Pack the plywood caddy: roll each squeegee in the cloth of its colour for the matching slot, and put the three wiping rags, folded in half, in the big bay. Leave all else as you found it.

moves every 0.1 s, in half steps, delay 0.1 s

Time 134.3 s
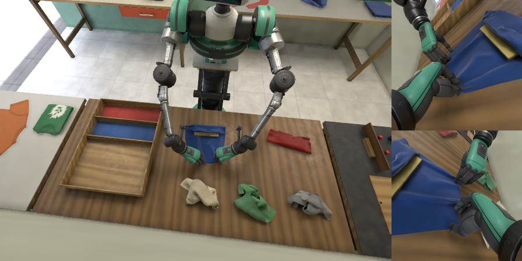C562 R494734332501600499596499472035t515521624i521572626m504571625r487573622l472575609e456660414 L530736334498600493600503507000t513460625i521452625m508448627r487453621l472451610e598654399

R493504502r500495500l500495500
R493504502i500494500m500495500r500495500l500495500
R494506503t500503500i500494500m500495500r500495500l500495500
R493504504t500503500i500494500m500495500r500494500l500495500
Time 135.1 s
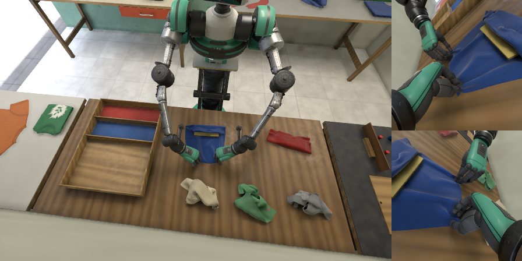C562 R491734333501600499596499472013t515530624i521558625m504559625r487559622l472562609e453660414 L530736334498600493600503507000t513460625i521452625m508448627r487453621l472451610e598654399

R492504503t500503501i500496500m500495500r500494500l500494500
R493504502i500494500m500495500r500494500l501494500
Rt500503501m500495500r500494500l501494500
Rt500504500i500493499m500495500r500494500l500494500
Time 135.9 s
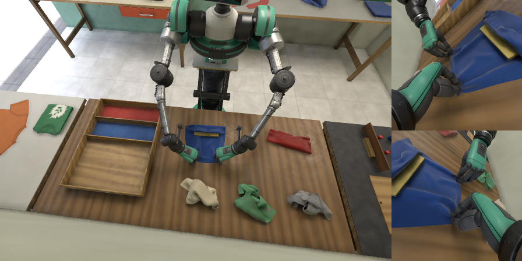C562 R490734333501600499596499472000t515536625i521551626m504549626r487547622l472549610e452660415 L530736334498600493600503507000t513460625i521452625m508448627r487453621l472451610e598654399

Rt504532485i498481491m501491494
R499506501t504535483i498479490m501490495
hold
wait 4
R499498501 L500494500499498501500
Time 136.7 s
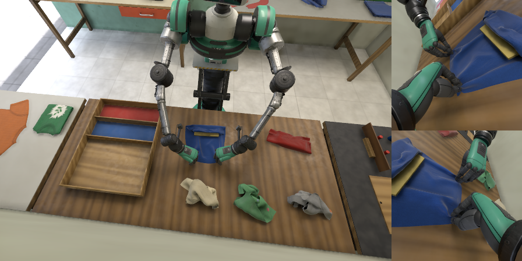C562 R490734333501600499596499472000t515537625i521550626m503548625r487547622l472549609e452660415 L530736334498600493600503507000t513460625i521452625m508448627r487453621l472451610e598654399

R497488503 L500486503
R499474504497502500500 L500474506497498500500
R499464507494502500500 L502464507494500500500
R502454513492502500500e439480516 L500456511493498502500
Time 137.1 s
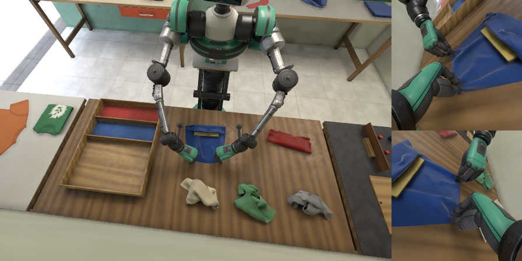C562 R490730334501600498596499471000t515538625i522551626m504546624r487547622l472549609e446659417 L530731335497600491600504508000t513460625i521452625m508448627r487453621l472451610e602651399

R502448518492502500500 L503452517493498502500
R502446524492502500500 L502450521493498502500
R502448527492502500500 L503450525493498502500
R503452531492502500500 L503454531493498502500e540456511
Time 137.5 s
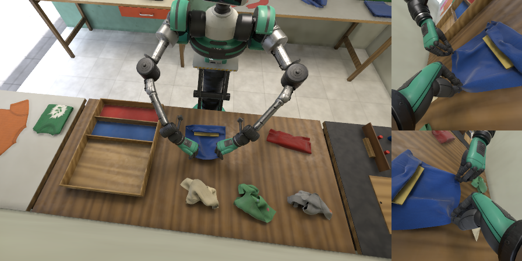C562 R490720338500600491595497470000t515538625i522551626m504546624r487547622l472549609e433654421 L531722339496599486599505509000t513460625i521452625m508448627r487453621l472451610e611644401

R503452534493504499500 L503456534493498502500e537454511
R503454540493504499500 L503458537493498502500e537460514
R503458542492502500500 L505460538493498502500
R505460544493502502500 L505462541492498500500
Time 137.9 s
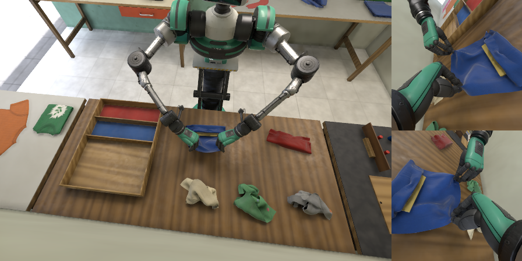C562 R491710345500599485594495467000t515538625i522551626m504546624r487547622l472549609e423650427 L532713346495598480599507511000t513460625i521452625m508448627r487453621l472451610e619636404

R503464545493502502500 L505466544492498500500
R505470549492502500500 L505472547493498502500
R505474552492502500500e464478534 L503476548493498502500
R505476555492502500500 L503480551493496502500
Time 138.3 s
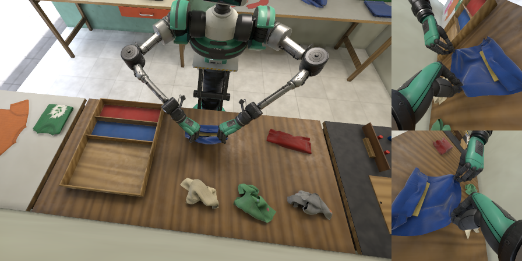C562 R492704355499598479594494466000t515538625i522551626m504546624r487547622l472549609e415646434 L533707355495596474599508512000t513459625i521451625m508448627r487453621l472451610e625629408

R505480555492502500500 L505482552493498502500
R506486556492502500500 L508486555493498502500e530486526
R505490558492502500500 L506490554493498502500e527502527
R505496558492502500500 L506496554493498502500e530514529
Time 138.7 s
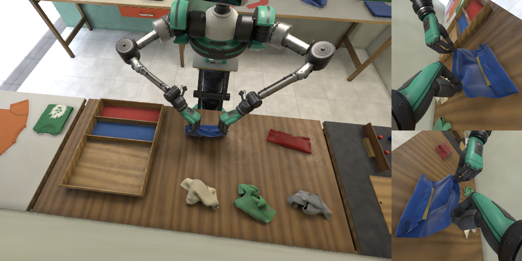C562 R493701366498596472593492465000t515538625i522551626m504546624r487547622l472549609e409644442 L534704365494595469599510513000t512459625i521451625m508448627r487453621l472451610e632627413

R505498558492502500500 L506502554493496502500e527524529
R506510559493504499500 L506510554492496500500
R506510556492504500500 L506510551492498500500
R505512549492502500500 L506510545493498502500
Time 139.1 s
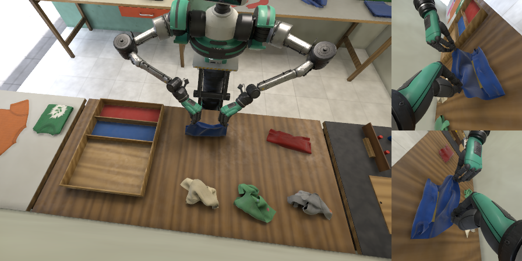C562 R494702378497594466592490463000t516538625i522551626m504546624r487547622l472549609e405644450 L535705376494593463598512514000t512459625i521451625m508448627r487453621l472451610e637632419

R505510541 L505512538493498502500
R503510531497500500500 L503510528
R503510523497500500500 L502510521497500500500
hold
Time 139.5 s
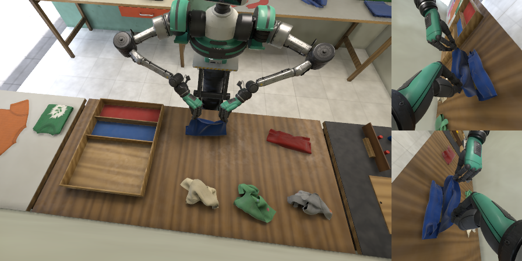C562 R495704385497593463592488464000t516538624i522551626m504546624r487547622l472549609e404645454 L536707382493591460598513515000t513459625i521451625m508448627r487453621l472451610e640636423

R500502503
hold
hold
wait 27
R502504507497502500500 L502502507499500501500
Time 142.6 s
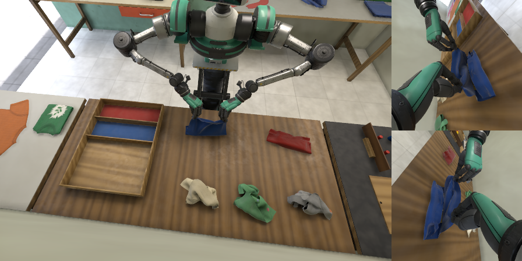C562 R495704385497593463592488464000t516538624i522551626m504546624r487547622l472549609e403645455 L536707383493591460598513515000t512459625i521452625m508448627r487453621l472451610e640637423

R502508513 L502508513497500500500
R502512521497502500500 L503514520496498501500
R500516525494500500500 L505518524494498500500
R502524533494502500500 L506522528493498502500
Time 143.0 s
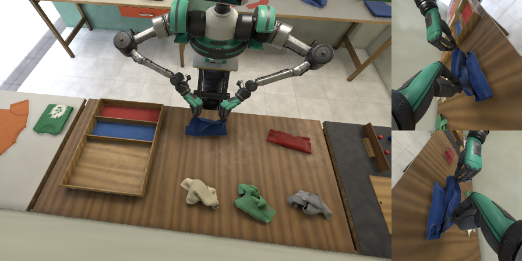C562 R495706388497592460592487463000t516538624i522551626m504546624r487547622l472549609e403647457 L536710386493590457598514515000t512459625i521452625m508448627r487453621l472451610e641639426

R503530534492502500500 L505526530493500502500
R503534534492502500500 L505532530493498502500
R503534531492502500500 L505534527490498502500
R502536527489502500500 L506536525489498503500
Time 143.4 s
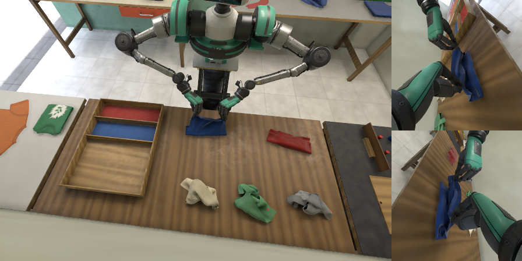C562 R496713395496589455591485462000t516538624i522551626m504546624r487547622l472549609e403650462 L537715392493587452597516515000t512459625i521452625m508448627r487453621l472451610e642645429

R502540527486502500500 L506538523489498503500
R502542524486502500500 L506542520487498502500
R502544521486502500500 L504540516487498502500
R500544514486500500500 L502540513489498503500
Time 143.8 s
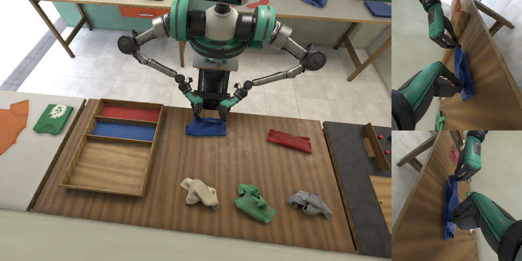C562 R496721399495584447591482462000t516538624i522551626m504546624r487547622l472549609e403656467 L538723396492583445597519515000t512459625i521452625m508448627r487453621l472451610e643651433

R500544508489500500500 L502540507490498502500e492526503
R500540506492502500500 L501538504493498502500e492522500
R501534504493502499500 L501532501493500502500e494518500
R500526503494502500500e506516500 L501524501496500501500
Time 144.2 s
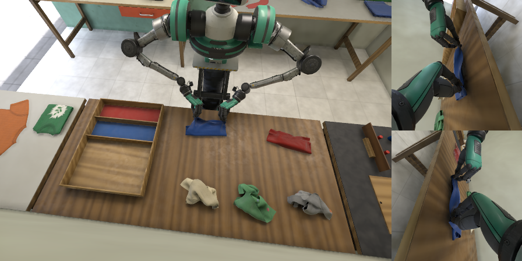C562 R496730401495581441590479463000t515539624i522551626m504545624r487547622l472549609e405661470 L538731397491579440596522515000t512459625i521452625m508448627r487453621l472451610e641656434

R501518501 L501516501497500500500
R501508499
L500502500
hold
